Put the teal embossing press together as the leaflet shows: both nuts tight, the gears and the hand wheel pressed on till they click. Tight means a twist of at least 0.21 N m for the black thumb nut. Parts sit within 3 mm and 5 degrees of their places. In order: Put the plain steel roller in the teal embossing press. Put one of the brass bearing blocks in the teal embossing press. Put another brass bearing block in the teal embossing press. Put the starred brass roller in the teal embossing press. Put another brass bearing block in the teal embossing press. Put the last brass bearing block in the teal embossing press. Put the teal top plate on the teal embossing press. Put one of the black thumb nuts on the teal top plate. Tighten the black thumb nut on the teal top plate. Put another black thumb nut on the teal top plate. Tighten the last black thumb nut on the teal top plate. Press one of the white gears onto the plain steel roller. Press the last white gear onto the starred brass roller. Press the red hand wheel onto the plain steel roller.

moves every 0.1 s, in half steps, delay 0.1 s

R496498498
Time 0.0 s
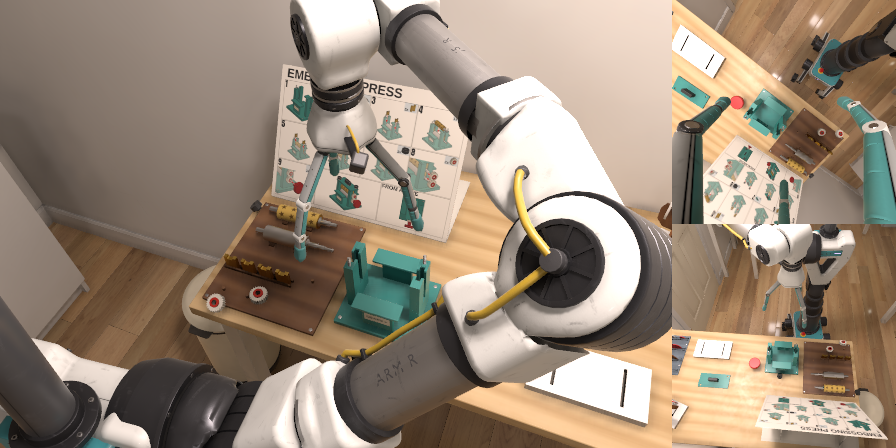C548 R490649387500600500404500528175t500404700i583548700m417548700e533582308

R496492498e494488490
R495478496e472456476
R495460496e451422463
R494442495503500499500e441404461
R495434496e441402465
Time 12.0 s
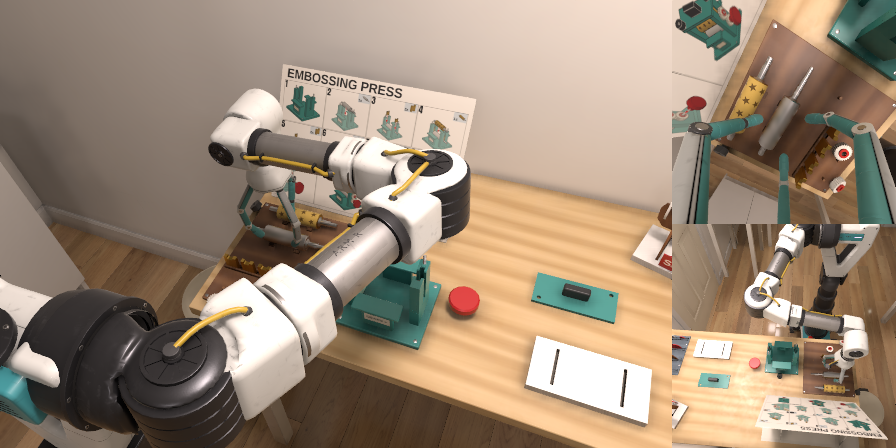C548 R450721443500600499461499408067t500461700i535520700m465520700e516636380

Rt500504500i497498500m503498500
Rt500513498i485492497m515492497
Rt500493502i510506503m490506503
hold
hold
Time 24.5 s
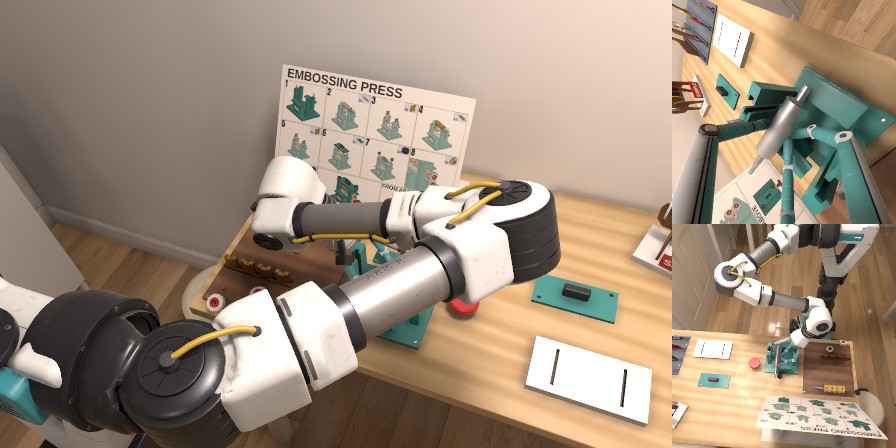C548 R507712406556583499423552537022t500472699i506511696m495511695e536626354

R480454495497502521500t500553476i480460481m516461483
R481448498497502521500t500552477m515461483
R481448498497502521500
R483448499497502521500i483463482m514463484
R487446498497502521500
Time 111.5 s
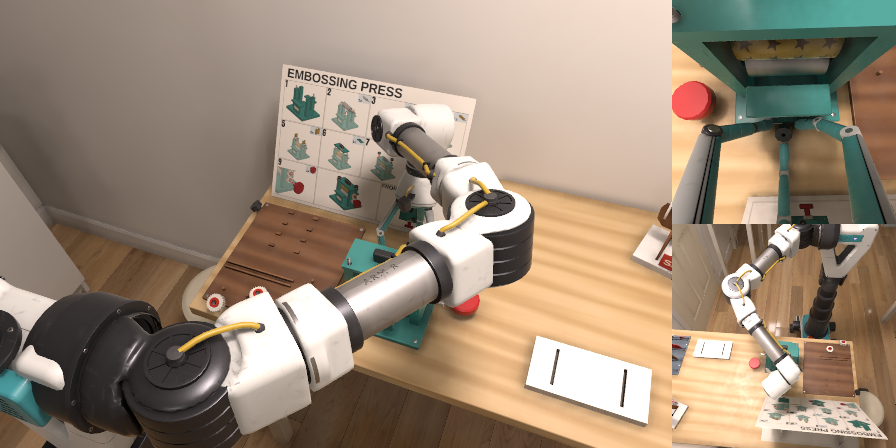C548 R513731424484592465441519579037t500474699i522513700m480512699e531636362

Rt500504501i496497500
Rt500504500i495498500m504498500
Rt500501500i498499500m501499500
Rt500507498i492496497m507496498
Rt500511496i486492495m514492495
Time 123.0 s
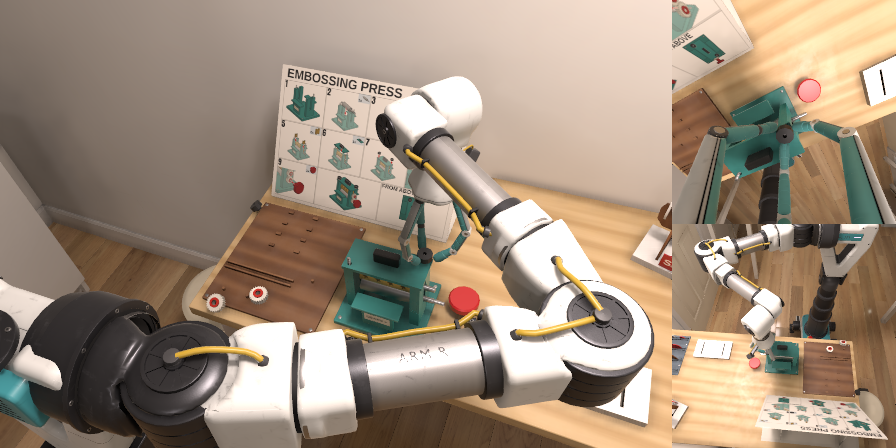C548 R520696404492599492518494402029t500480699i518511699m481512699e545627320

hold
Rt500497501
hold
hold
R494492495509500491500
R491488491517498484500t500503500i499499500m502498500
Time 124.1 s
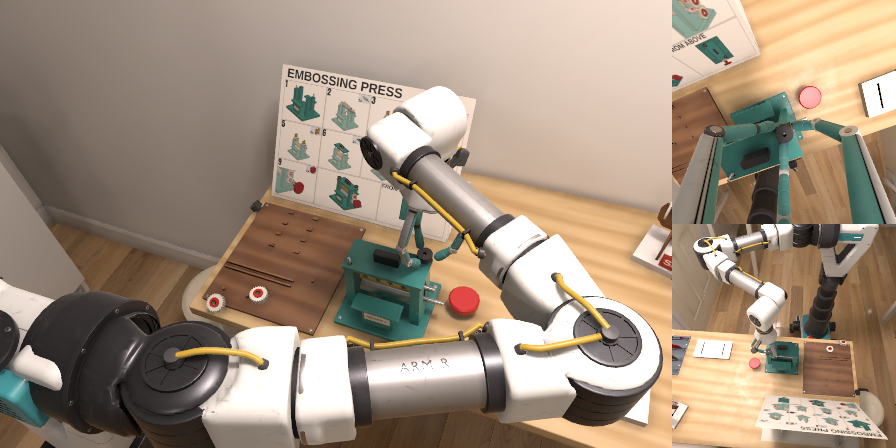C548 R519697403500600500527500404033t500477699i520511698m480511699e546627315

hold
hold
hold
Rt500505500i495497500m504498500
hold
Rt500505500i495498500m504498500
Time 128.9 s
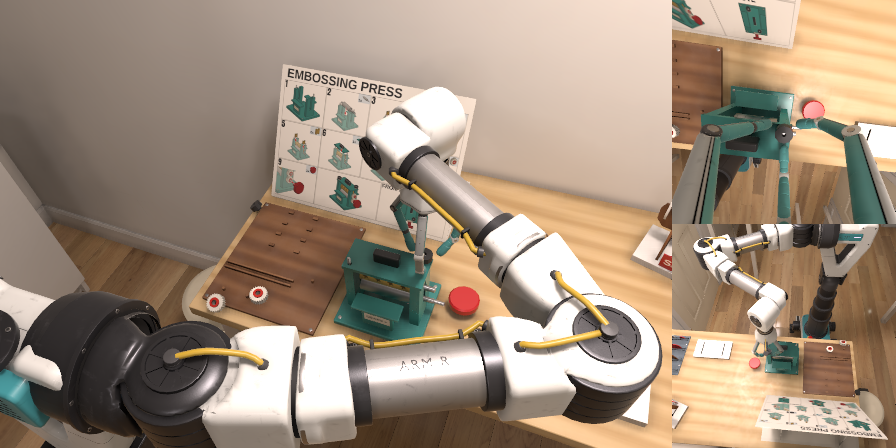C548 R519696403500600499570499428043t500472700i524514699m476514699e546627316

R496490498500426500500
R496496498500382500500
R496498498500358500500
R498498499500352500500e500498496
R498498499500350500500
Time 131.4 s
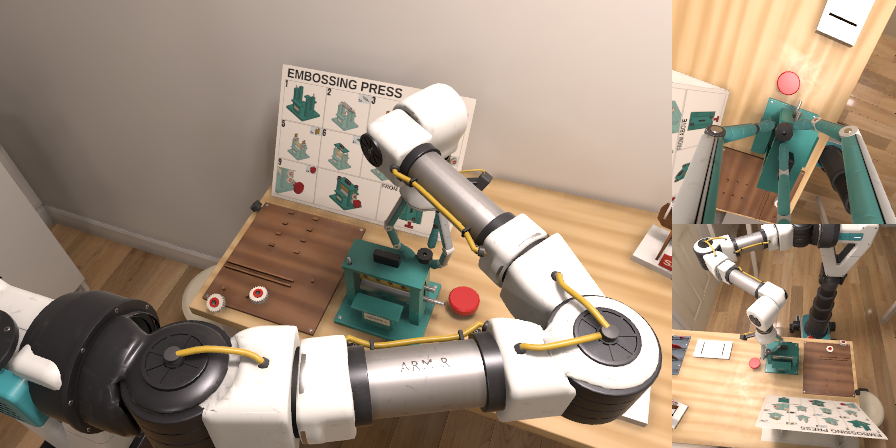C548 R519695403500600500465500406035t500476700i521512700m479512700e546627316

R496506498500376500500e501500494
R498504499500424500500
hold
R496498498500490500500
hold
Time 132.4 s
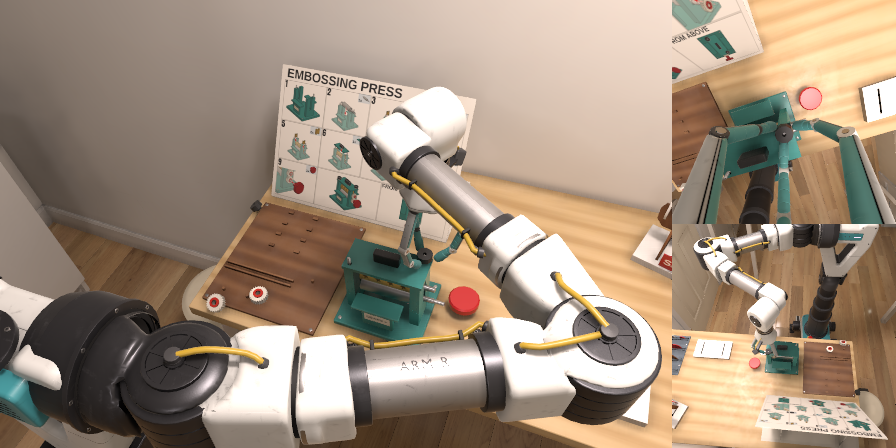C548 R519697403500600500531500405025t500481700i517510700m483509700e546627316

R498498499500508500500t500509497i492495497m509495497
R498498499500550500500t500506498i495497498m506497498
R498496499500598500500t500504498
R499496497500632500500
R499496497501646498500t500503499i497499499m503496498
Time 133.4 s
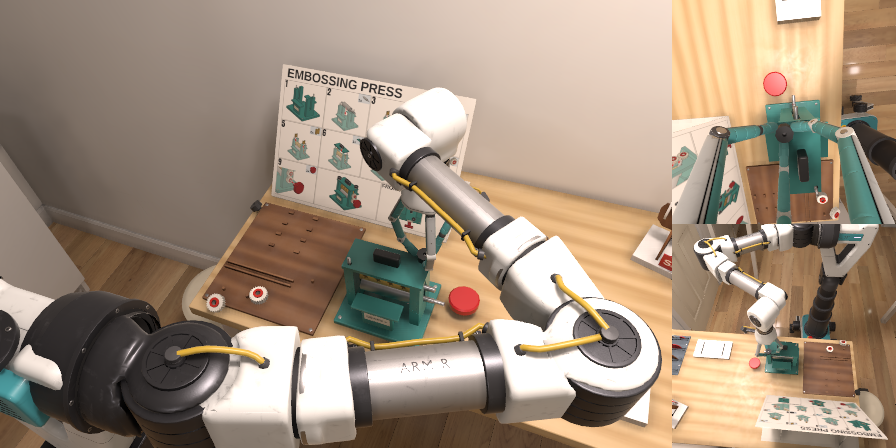C548 R519697403500600500405500469022t500483699i515509699m485509699e546628315

R496496498500650500500i488494496
R496496498500652500500i486493495m513492495
R496496498500652500500
R496496498500650500500i488494496m512493496e500496500
R496496500500650500500
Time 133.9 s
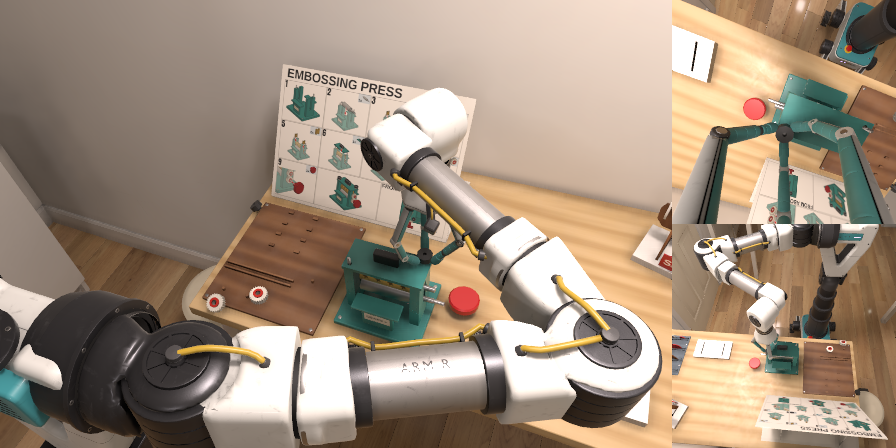C548 R519697403500600500431500572021t500483699i515509699m485509699e546628315

R496496500500650500500t500509497i489495496m510493496
R496496500500650500500i490495497m509494497
R496496500500650500500t500508498i490496497
R496496500500652500500t500509498i489495497m510494497e500496496
R497496501500652500500
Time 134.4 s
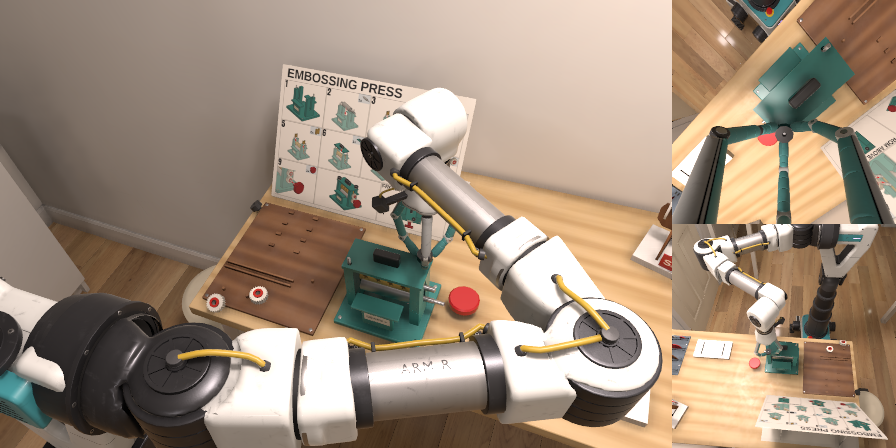C548 R519697403500600500534500594022t500483699i515509699m485508699e546628316

R497496501500650500500
R497498501501650498500t500508498i492497498m508496497
R498496499501650498500t500506498i495498498m506497498
R498496499501650498500t500504499i497499499m505498499e500500496
R498498499500652500500i498499499m504498499
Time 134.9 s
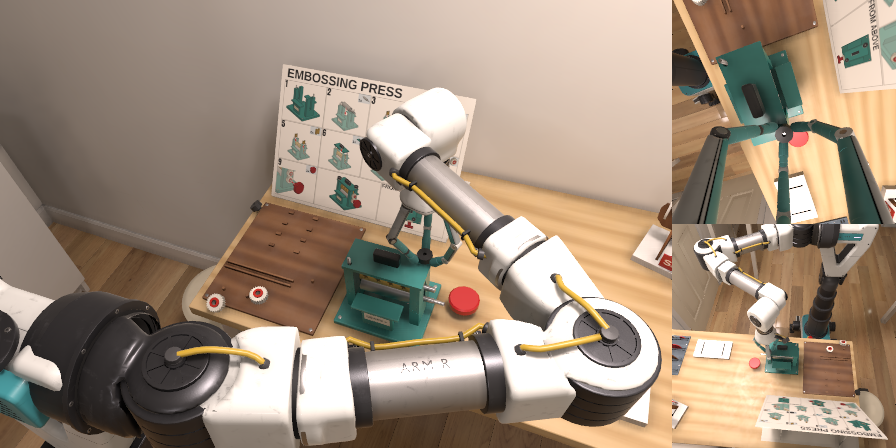C548 R519697403500600500599500510023t500483700i515509699m484509699e546628316

R498498499500652500500t500503499
R498498499500642500500i498499499m503498499e501494494
R498498499500600500500t500501500i499500500m501499500
R498496499500554500500t500499500i500501500m499500500
Rt500499500i501501500m499501500
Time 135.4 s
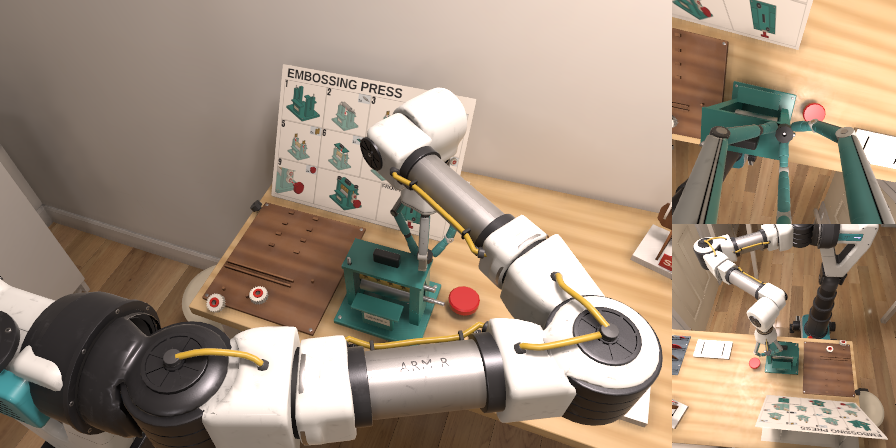C548 R519697403500600500571500430024t500482700i517510699m484509700e546627315

Rt500498500i501501500m498501500
Rt500498500i502501500m498501500
Rt500494500i505503500m495503500
Rt500492500i507504500m494504500
Ri505503500
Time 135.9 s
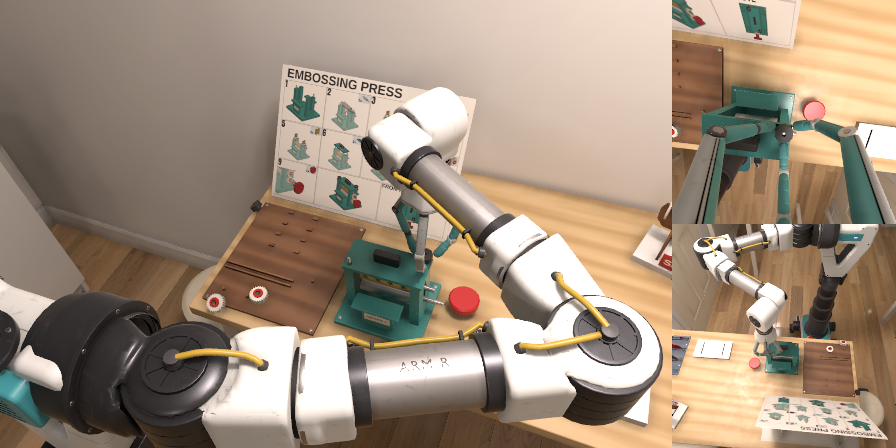C548 R519697403499600500570500428037t500475700i522513699m478512700e546627315

hold
hold
R496492498
R496488498501492498500
R498488499501450498500
R498492499500402500500
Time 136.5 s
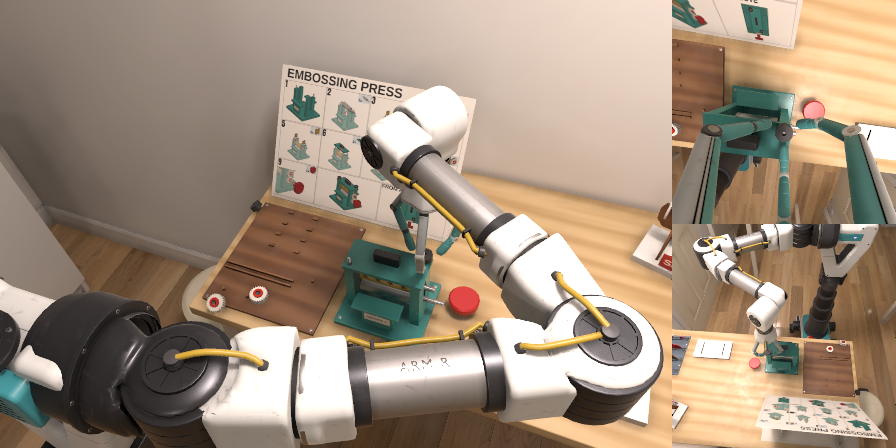C548 R519696403500600500575500434043t500472700i524514699m476514700e546627315

R498496499500368500500
R496498498500354500500
R496496498500350500500
R496496498500350500500e501498494
R496498498500350500500
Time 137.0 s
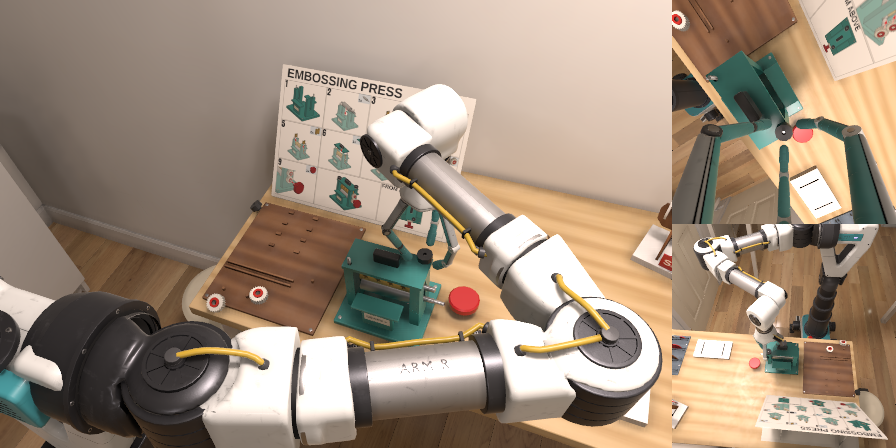C548 R519695403500600500595500532043t500472700i524514699m476514700e546628315

R497498501500350500500
R498498499500350500500
R498498499500350500500e501498494
R496498498500350500500
R496496498500350500500
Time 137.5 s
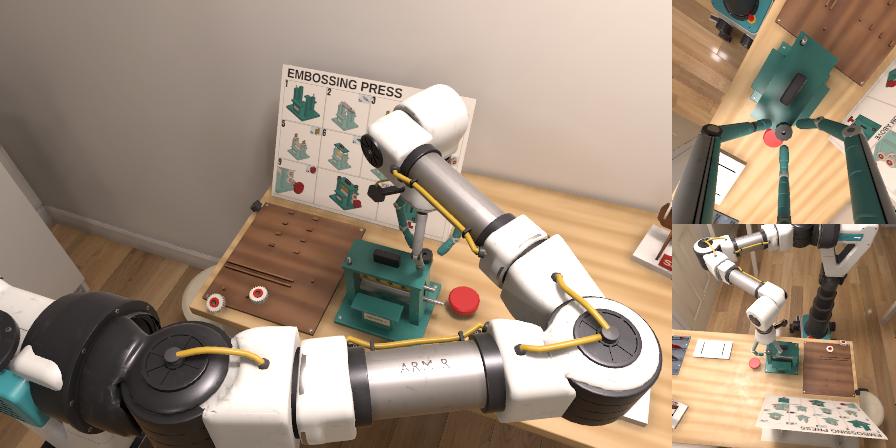C548 R519695403500600500513500599043t500472700i524514699m476514700e546627315

R496496498500350500500
R498498499500350500500
R498498499500350500500e501498494
R496498498500350500500
R496496500500348500500
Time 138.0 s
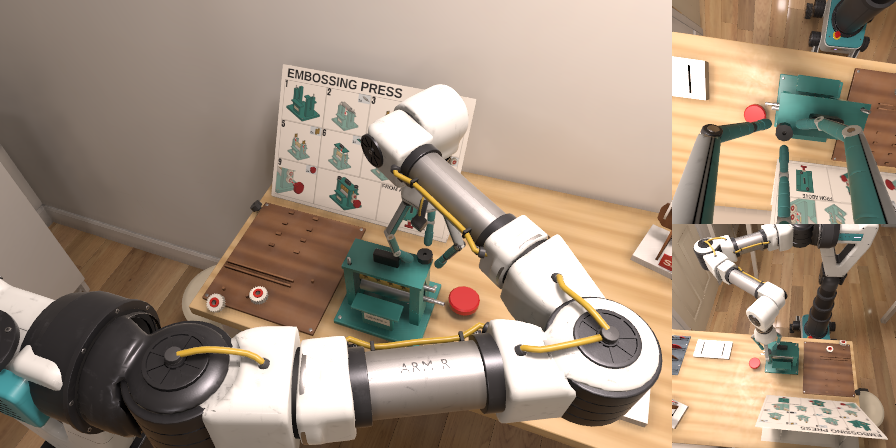C548 R519695403500600500416500555043t500472700i524514699m476514700e546627315

R496498498500348500500t500504499i498499500m503498499
R498498499501350498500i498498500m504498499
R498496499503350499500t500508498i492495498m510494497e500498496
R496496498500350500500t500499500i500499500m500500501
R496496498500350500500t500504499i494497499m505497499
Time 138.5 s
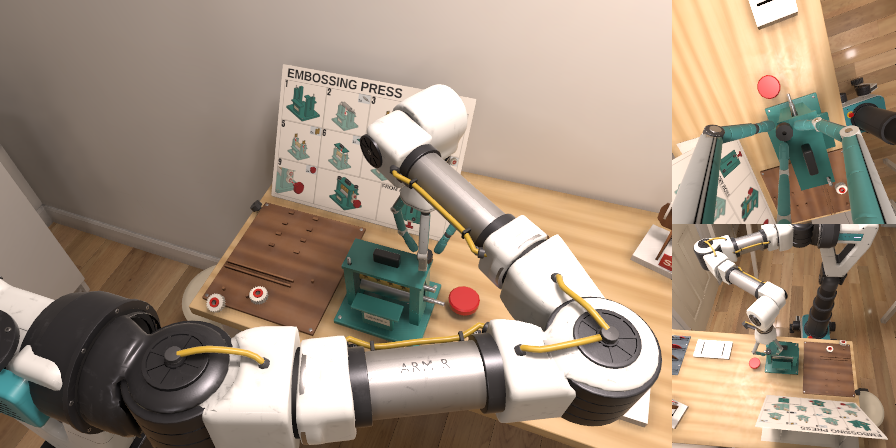C548 R519695403500600500415500448029t500478698i518511698m483510698e546628315

R496498498500350500500t500498501i502501501m496502501
R498498499500350500500e500500496
R498504499500350500500m497502501
R497506501500358500500
R496508498500398500500
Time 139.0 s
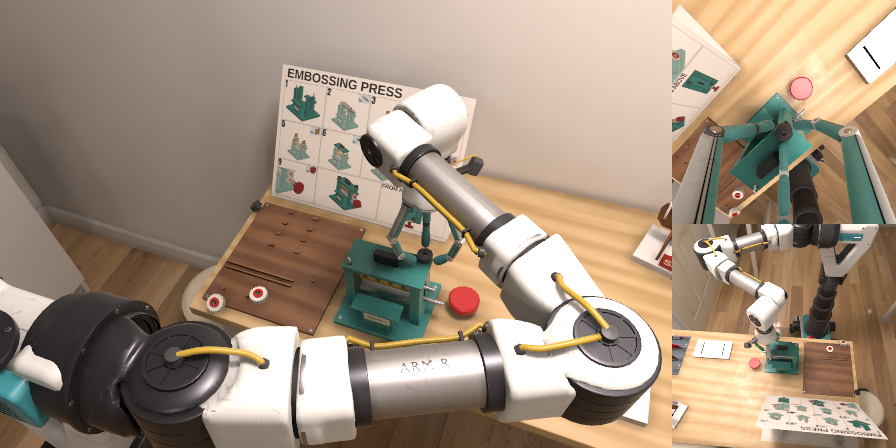C548 R519696403500600500508500400034t500476699i520511699m479512699e546628316

R496502498
hold
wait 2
Rt500502500i498499500m502499500
Rt500504500i497498500m504498500
Rt500505500i497498500m504498500
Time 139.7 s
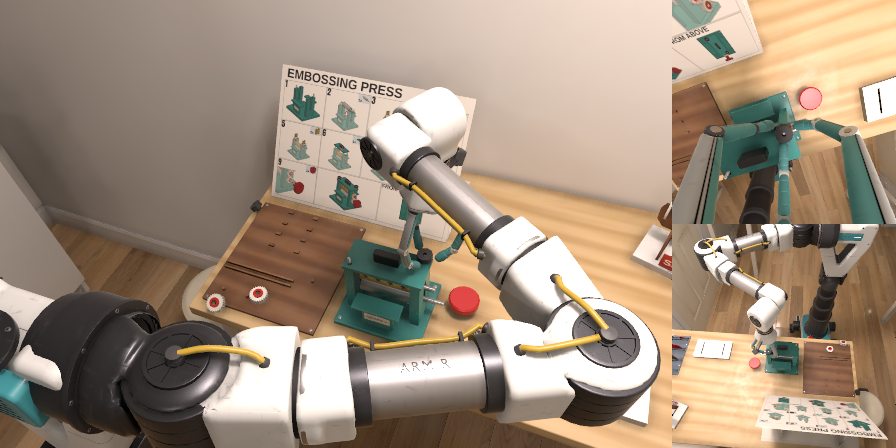C548 R519697403500600500531500405032t500477699i519511699m480511699e546628316

Rt500504500i497498500m504498500
Rt500503499i496498499m505497499
Rt500507498i490494497m511494497
Rt500512496i484491494m516490494
Rt500512496i484491494m516490493
R498498499500508500500
R498496499500548500500e501494494
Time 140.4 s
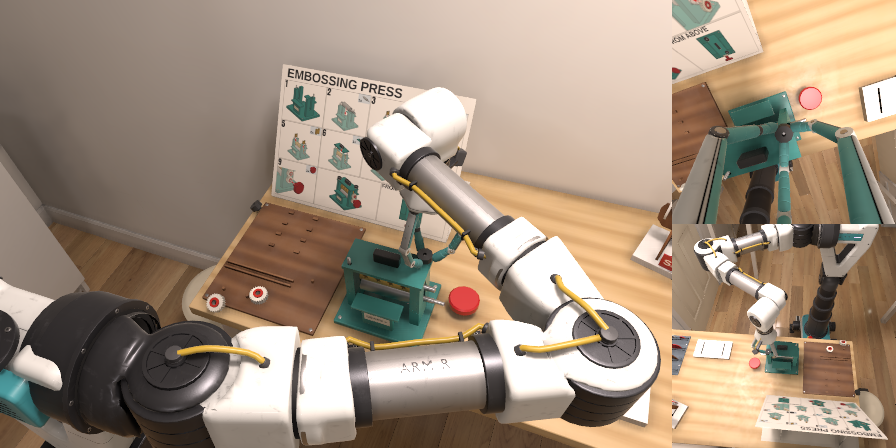C548 R519697403500600500531500405021t500483698i515509699m485509699e546628316

R498496499500596500500
R498496499501632498500
R498496499501646498500
R498496499500650500500
R498496499500650500500e501496494
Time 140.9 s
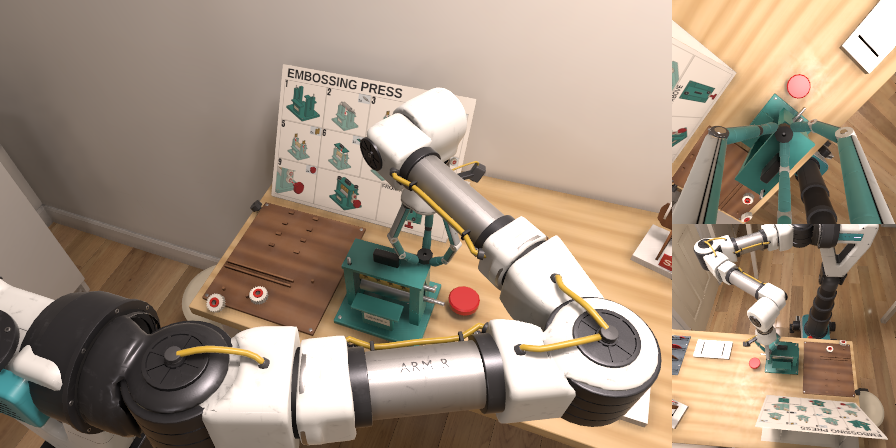C548 R519697403500600500455500411021t500483698i515509699m486510699e546628315

R498496499500650500500
R496496498500650500500
R496496498500650500500i485491494m514488494
R498496499500650500500
R498496499500652500500e500498496
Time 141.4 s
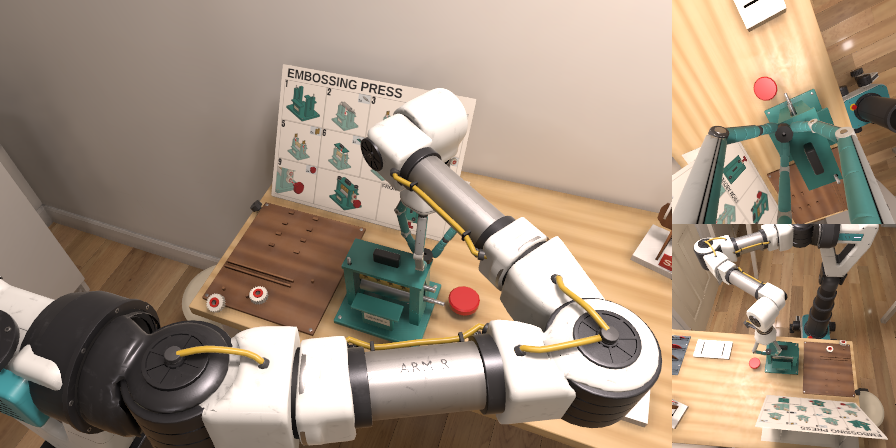C548 R519697403500600500400500501021t500483698i515508699m486509699e546628315

R498496499500652500500
R496496498500650500500
R496498498500650500500
R498496499500650500500e500496500
R498496499500650500500
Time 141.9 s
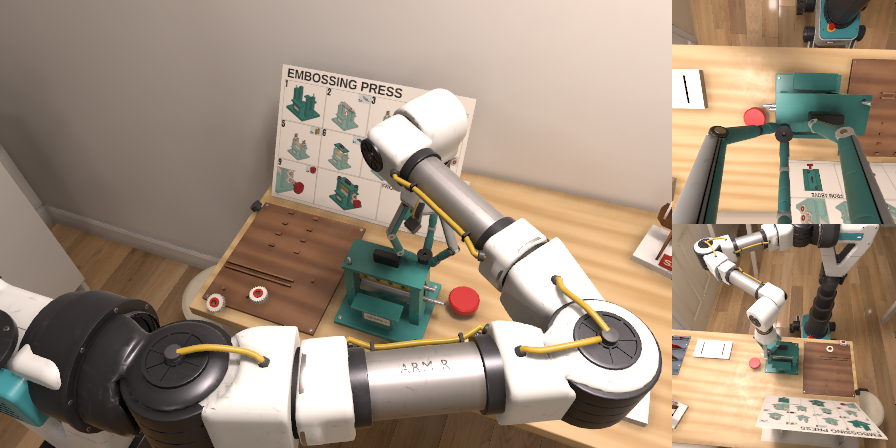C548 R519697403500600500458500591021t500483698i515508699m486509699e546628315

R498496499500650500500
R496496498500652500500
R496496498500652500500
R496496498500650500500e500500496
R496496498500650500500
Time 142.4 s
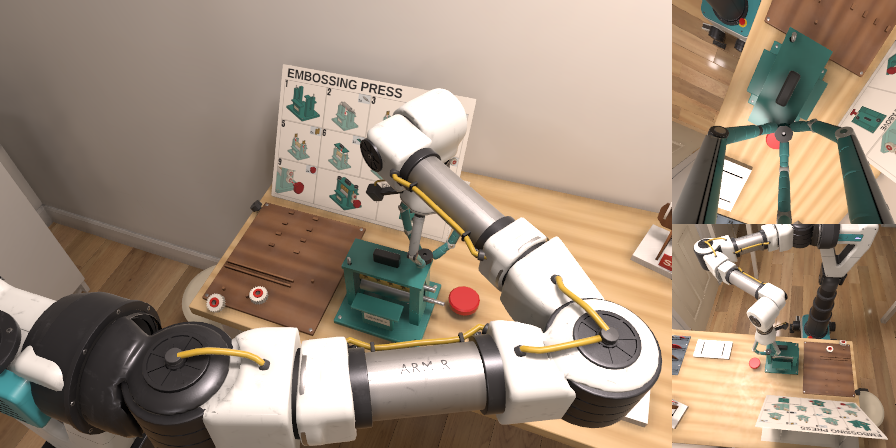C548 R519697403500600500564500577021t500483698i515508698m486509699e546628315

R496496498500650500500
R496498498500650500500e501498494
R496498500500650500500
R496496500500652500500
R496496500500644500500t500509498i488494496m510491496
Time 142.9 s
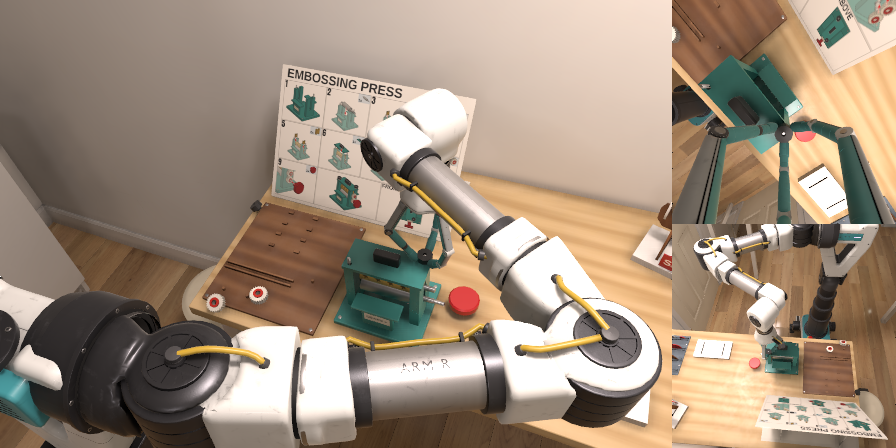C548 R519697403500600500597500477021t500483698i515508698m485509699e546628315

R497496501500602500500t500503499i496498499m504497499
Rt500499500i501500500m499500500
Rt500498500m499500500
R496498498t500498500i502500500m499500500
R496498498t500498500i502501500m499500500
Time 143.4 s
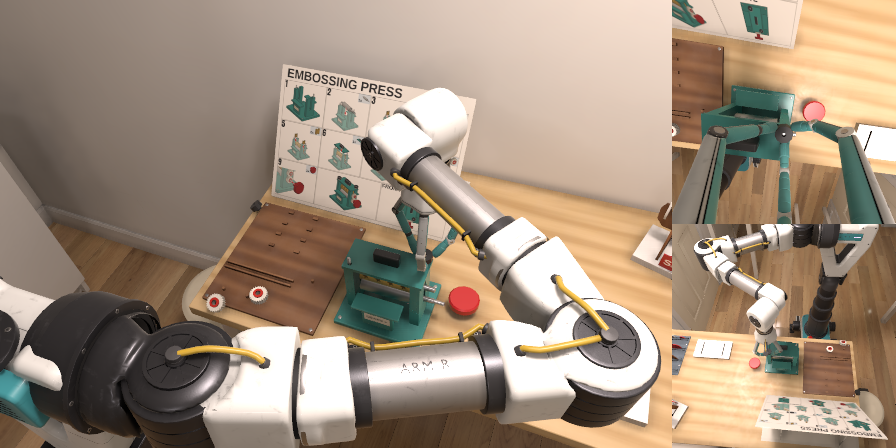C548 R519697403500600500570500429025t500481699i516509699m483511700e546628316

Rt500494500i505503500m495503499
Rt500493500i506504500m492504499
Rt500494501m494503500
hold
Ri501501501
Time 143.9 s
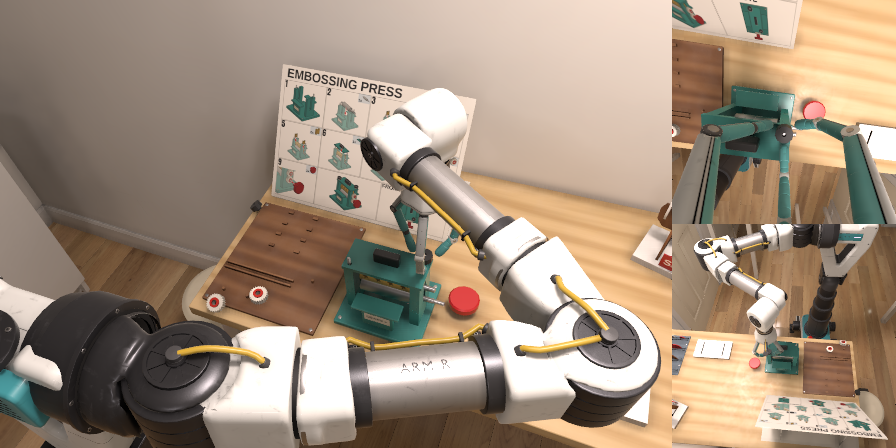C548 R519697403500600500570500429042t500472700i523513699m476514699e546628315

R498492499
R498486499500492500500
R498486499500452500500e502492492
R496490498500404500500e501492494
R496496498501368498500
R496496498501354498500
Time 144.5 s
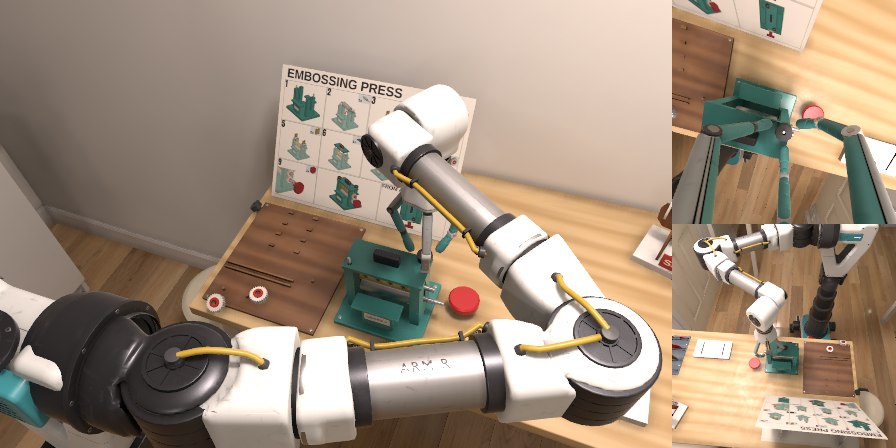C548 R519695403500600500590500457043t500472700i524514700m476514699e546627315

R496498498500350500500
R498498499500350500500
R498498499500350500500e501498494
R498498499500350500500
R496496498500350500500
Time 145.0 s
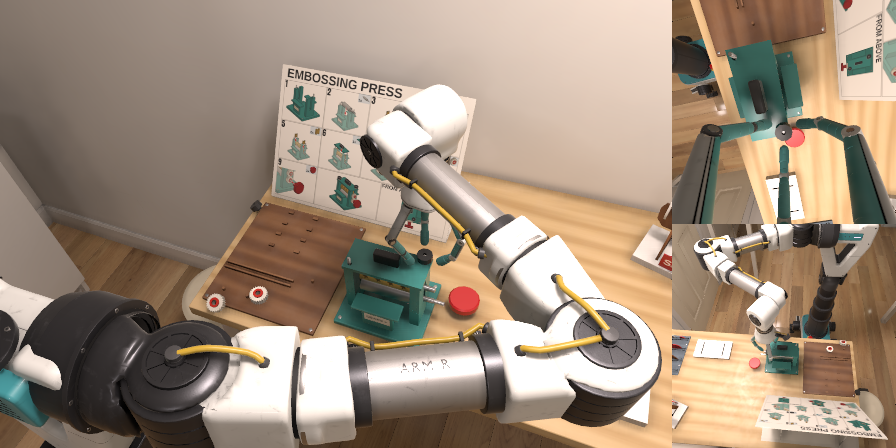C548 R519696403500600500579500562043t500472700i524514700m476514699e546628315

R496496498500350500500
R496498498500350500500
R498498499500350500500e501500494
R498498499500350500500
R497496501500350500500
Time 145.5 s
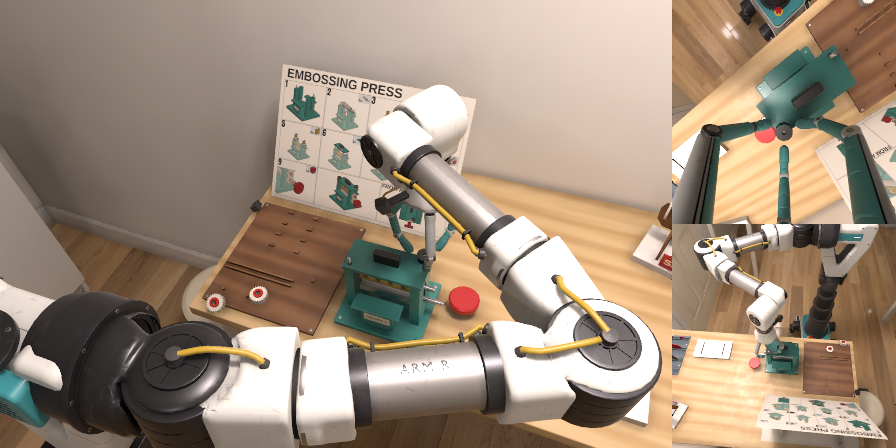C548 R519696403500600500479500598043t500472700i524514700m476514699e546628315

R496496500501350498500e500498500
R496498498501348498500
R496498498501348498500
R496496498500350500500t500503500i497498500m502499500
R496496498500350500500t500503499i497498499e500498496
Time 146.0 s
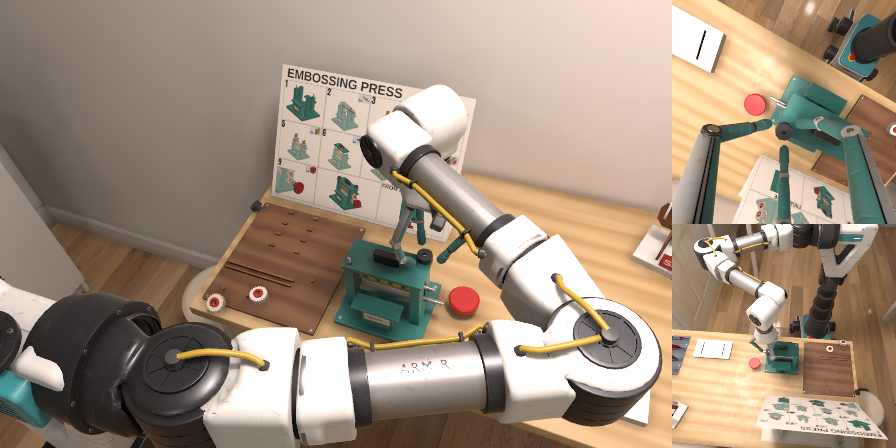C548 R519695403500600500403500523042t500472700i524514700m476514699e546628315

R498498499500350500500t500507498i491495497m508495498
R498498499500350500500t500501500i499499500m502498500
R498498499500350500500t500503500i495497499m504497499
R498498499501350498500t500498501i503502501m498501501e500500496
R496498498501350498500
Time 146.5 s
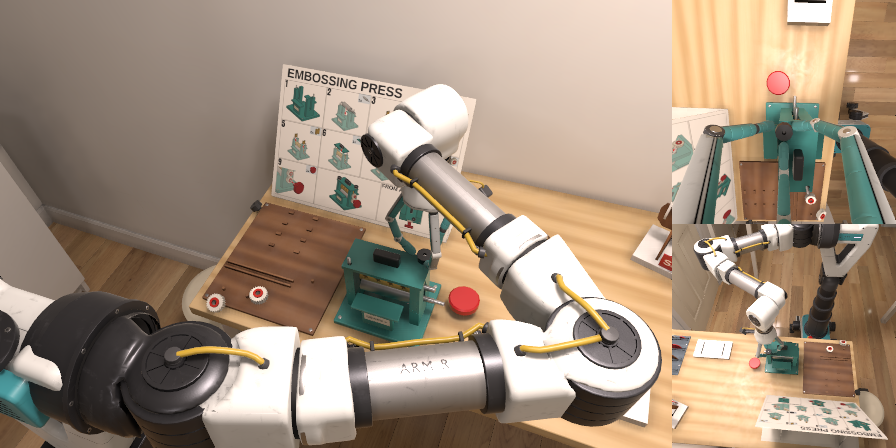C548 R519695403500600500437499423029t500478699i517510698m481510698e546628316

R496502498500350500500i504502501
R496508498500358500500i502501501
R498508499500398500500
hold
R496498498
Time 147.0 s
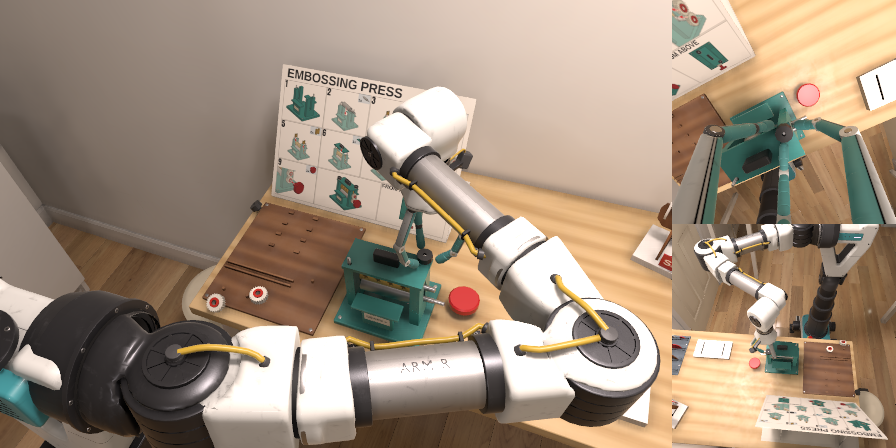C548 R519697403500600500528500404035t500476699i521512700m480511699e546629316

hold
hold
Rt500502500i497498500m502499500
Rt500504500i495497500m504498500
Rt500504500
Rt500504500i497498500m504498500
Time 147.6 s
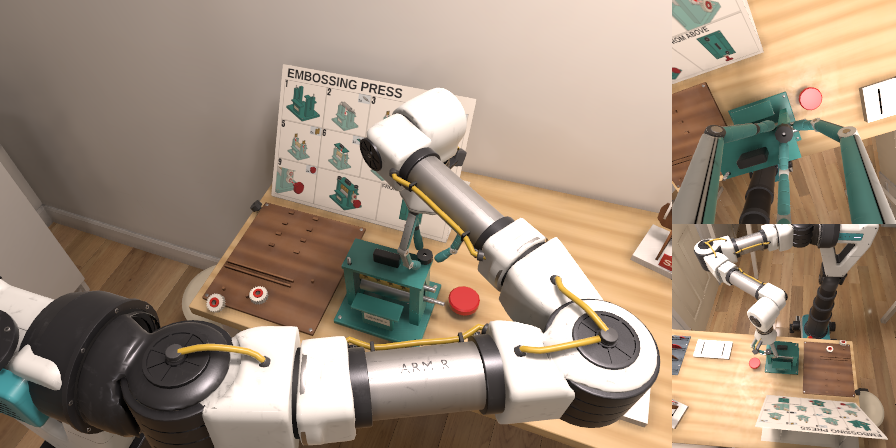C548 R519697403500600500531500405028t500479699i517510700m482510699e546629316

Rt500504499i494497498m505497499
Rt500508498i489493496m510494497
R498498499500508500500t500511496i485491494m514492495
R496496498500548500500e501496494
R496496498500596500500
R496496498500632500500i485493495m513491495
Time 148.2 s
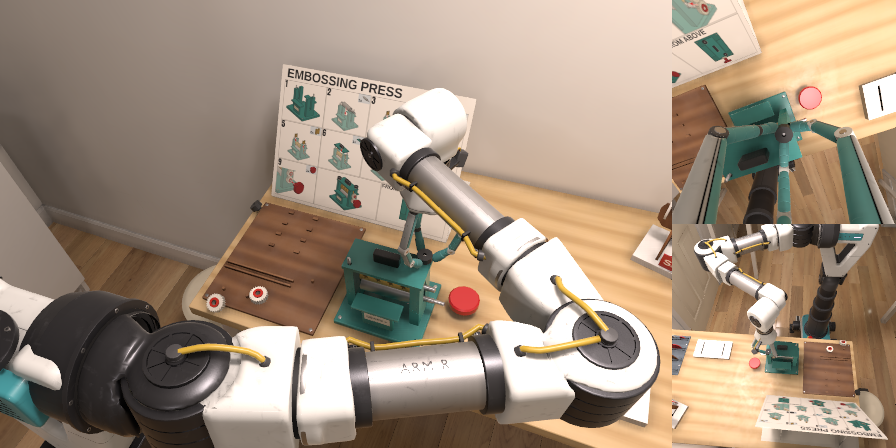C548 R519697403500600500516500401021t500483698i515508699m485509699e546628315

R496496498500646500500i484494495e501496494
R496496498500650500500t500510497i483494494m514490494
R496496498500650500500t500511497i482493494m515490494
R496496498500650500500
R496496500500650500500
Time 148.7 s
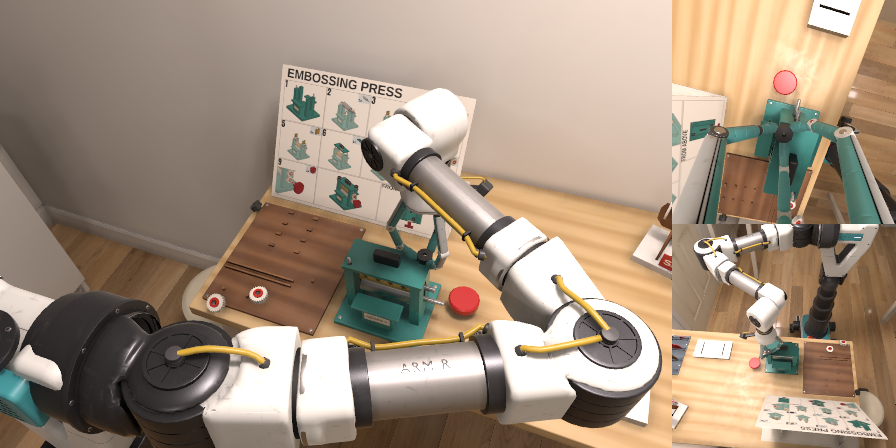C548 R519697403500600500421500439021t500483698i515508699m485509699e546628315

R497496501500650500500e500494500
R497496501500650500500
R497496501500650500500
R497496501500652500500
R497496501500652500500
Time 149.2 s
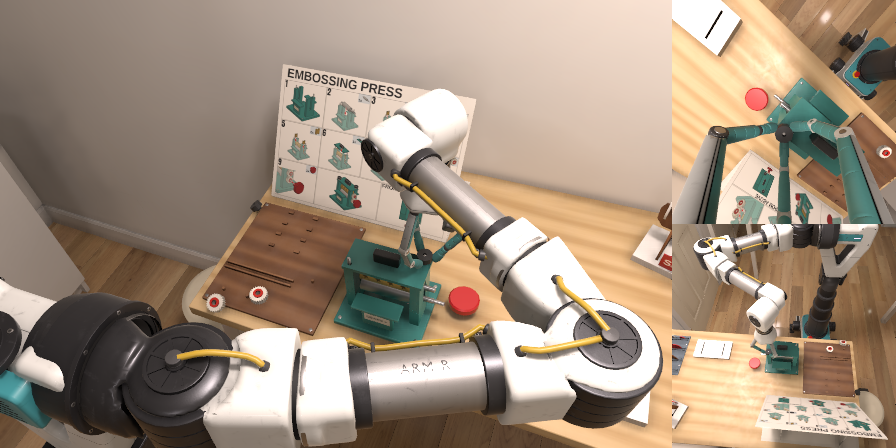C548 R519697403500600500410500544021t500483698i515508699m485509699e546628315

R497496501500650500500
R497496501500650500500i482494494m514489494e500498496
R498496499500650500500
R498496499500652500500
R498498499500652500500
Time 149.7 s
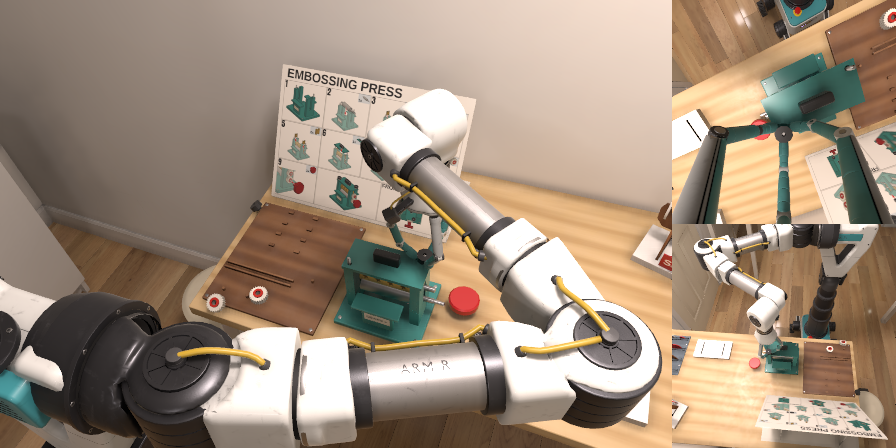C548 R519697403500600500501500600021t500483699i515508699m485508699e546628315

R498498499500650500500
R498496499500650500500e501494494
R498496499500650500500
R498496499500650500500
R496496498500650500500
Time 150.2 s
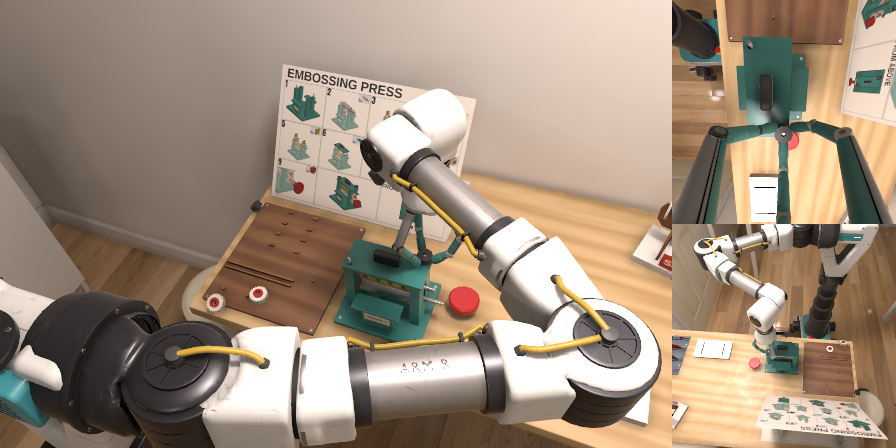C548 R519697403500600500590500543021t500482699i514508699m485508699e546628315

R496496498500650500500i483494494m516491493
R496498498500652500500
R496498498500644500500t500508498i487495496m512493496e501496494
R496496498500602500500t500503499i496498499m504497499
Rt500499500i501500500m499500500
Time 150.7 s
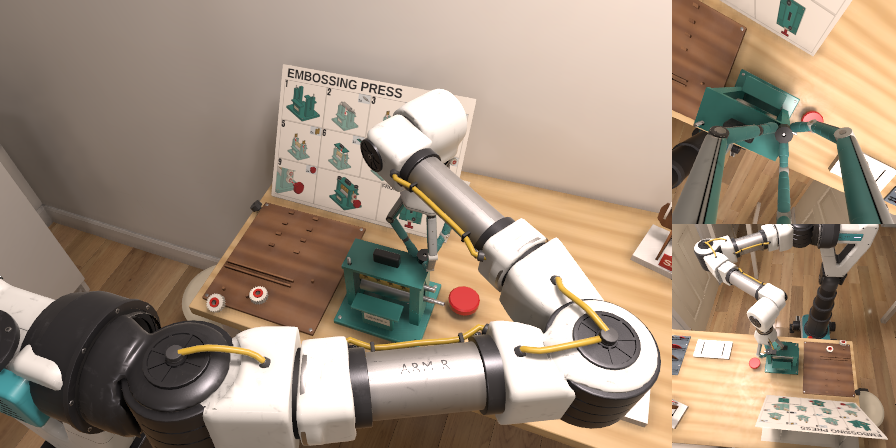C548 R519697403500600500579500439021t500483699i515508699m485509699e546628315

Rt500498500i501501500m499500500
R498498499500504500500t500498500i501501500m498500500
Rt500497500i501501500m498500500
Rt500494500i505504500m495502500
Rt500493500i507504500m494504500
